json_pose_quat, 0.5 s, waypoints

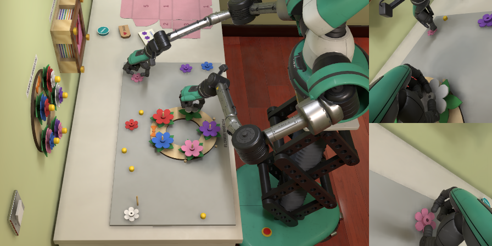R 660 -277 25, 0 1 -100, 98 -21 0, 15, tips 17 26 106, 17 68 108, 6 44 74, -10 40 66, -21 39 60. L 442 -77 58, 0 0 -100, -90 44 0, 5, tips 17 -31 106, 18 -59 108, 7 -44 68, -10 -41 60, -22 -40 54. Base. Camera 521 1194 1491, -3 -64 -77, -100 1 2
{"right": {"position": [0.660, -0.277, 0.025], "rotation": [0.002, -0.777, -0.629, -0.003], "gripper": 0.015, "thumb": [0.017, 0.026, 0.106], "index": [0.017, 0.068, 0.108], "middle": [0.006, 0.044, 0.074], "ring": [-0.010, 0.040, 0.066], "little": [-0.021, 0.039, 0.060]}, "left": {"position": [0.442, -0.077, 0.058], "rotation": [0.000, 0.531, -0.847, 0.000], "gripper": 0.005, "thumb": [0.017, -0.031, 0.106], "index": [0.018, -0.059, 0.108], "middle": [0.007, -0.044, 0.068], "ring": [-0.010, -0.041, 0.060], "little": [-0.022, -0.040, 0.054]}, "base": [0.000, 0.000, 0.000]}

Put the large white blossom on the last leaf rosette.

{"right": {"position": [0.660, -0.277, 0.026], "gripper": 0.016, "middle": [0.006, 0.044, 0.075]}, "left": {"position": [0.442, -0.078, 0.045], "gripper": 0.004, "thumb": [0.018, -0.031, 0.106], "index": [0.019, -0.056, 0.107], "middle": [0.006, -0.044, 0.069], "ring": [-0.010, -0.041, 0.061], "little": [-0.021, -0.039, 0.056]}}
